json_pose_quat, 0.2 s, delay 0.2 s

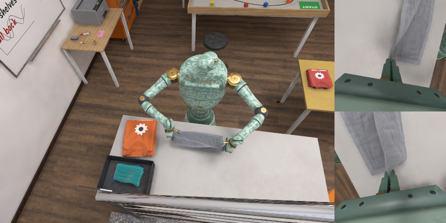R 452 -199 108, 1 8 -100, 100 -1 0, 4. L 522 225 158, -1 -33 -94, -100 0 1, 3. Base. Camera 1208 56 1766, -51 -18 -85, -19 98 -9
{"right": {"position": [0.452, -0.199, 0.108], "rotation": [0.027, -0.711, -0.702, -0.030], "gripper": 0.004}, "left": {"position": [0.522, 0.225, 0.158], "rotation": [0.123, 0.698, -0.696, 0.116], "gripper": 0.003}, "base": [0.000, 0.000, 0.000]}

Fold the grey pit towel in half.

{"right": {"position": [0.482, -0.199, 0.080], "rotation": [0.039, -0.709, -0.703, -0.044], "gripper": 0.000}, "left": {"position": [0.561, 0.227, 0.116], "gripper": 0.000}}
